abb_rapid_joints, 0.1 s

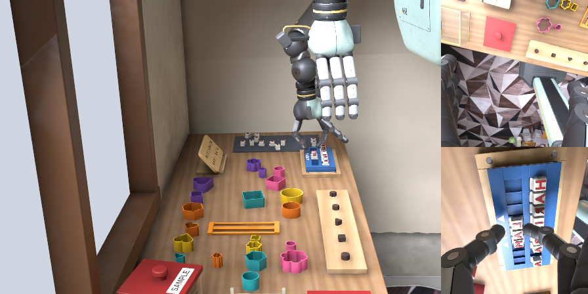R joints 62 78 -102 119 -59 -19 -44, 292 -377 61, -9 4 -100, -98 17 9, 21, tips 0 -21 145, 23 95 135, 0 18 146, -23 101 131. L joints -14 135 16 125 -60 32 -124, 417 356 409, 0 0 -100, 0 -100 0, 126, tips 0 76 145, 23 -74 147, 0 -74 147, -23 -74 147. Torso joints 801. Base. Camera 688 1465 726, -6 -94 -33, -100 8 -5
T_ROB_R: MoveAbsJ [61.7,77.7,-102.0,118.9,-59.4,-18.8,-44.1], vmax, fine, tool0;
T_ROB_R: g_MoveTo 21.1;
T_ROB_R: Set_thumb [0.0,-20.7,145.0];
T_ROB_R: Set_index [23.0,95.3,135.3];
T_ROB_R: Set_middle [0.0,18.1,146.3];
T_ROB_R: Set_ring [-23.0,100.5,131.1];
T_ROB_L: MoveAbsJ [-13.9,134.6,15.8,124.9,-59.8,32.3,-124.1], vmax, fine, tool0;
T_ROB_L: g_MoveTo 126.1;
T_ROB_L: Set_thumb [0.0,75.7,144.9];
T_ROB_L: Set_index [23.0,-74.1,146.5];
T_ROB_L: Set_middle [0.0,-74.1,146.5];
T_ROB_L: Set_ring [-23.0,-74.1,146.5];
Set_torso [800.7];
Set_base [0.0,0.0,0.0];

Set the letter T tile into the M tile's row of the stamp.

T_ROB_R: MoveAbsJ [62.3,78.6,-100.5,116.0,-60.0,-16.0,-39.8], vmax, fine, tool0;
T_ROB_R: g_MoveTo 20.8;
T_ROB_R: Set_thumb [0.0,-20.3,144.9];
T_ROB_R: Set_index [23.0,99.5,132.2];
T_ROB_R: Set_middle [0.0,17.5,147.0];
T_ROB_R: Set_ring [-23.0,102.3,129.7];
T_ROB_L: MoveAbsJ [-14.0,134.6,15.9,124.9,-59.7,32.3,-124.1], vmax, fine, tool0;
